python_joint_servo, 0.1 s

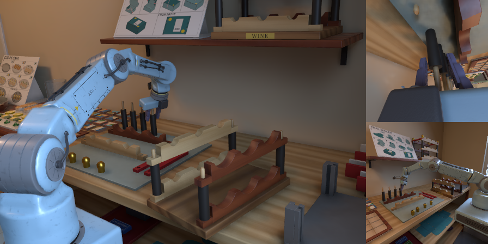R joints -26 68 -23 44 23 76 85, 746 294 89, 9 36 -93, -97 25 0, 35. Torso joints 585. Camera -258 -655 492, 74 60 -30, 61 -79 -6
arm.servo_j([-0.456, 1.186, -0.402, 0.761, 0.404, 1.319, 1.478])
arm.gripper.move(0.035)
torso.move(0.585)

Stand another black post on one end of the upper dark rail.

arm.servo_j([-0.459, 1.194, -0.400, 0.761, 0.410, 1.308, 1.481])
